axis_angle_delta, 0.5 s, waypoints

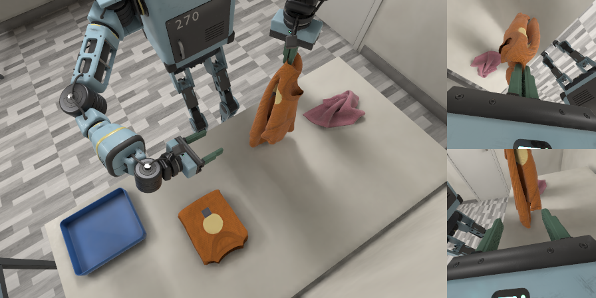R 524 -218 305, -13 94 -33, 99 13 0, 70. L 494 67 449, 0 -1 -100, -88 -47 0, 3. Base. Camera 867 -329 999, -40 17 -90, 52 85 -7

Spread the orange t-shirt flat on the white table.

right position: -2.6 -0.8 -0.4; rotation: 0.80 0.15 -0.58 12.6
left position: 0.6 0.2 6.0; rotation: 0.00 -0.01 -1.00 11.5; gripper: 0.0
base: 0.0 0.0 0.0
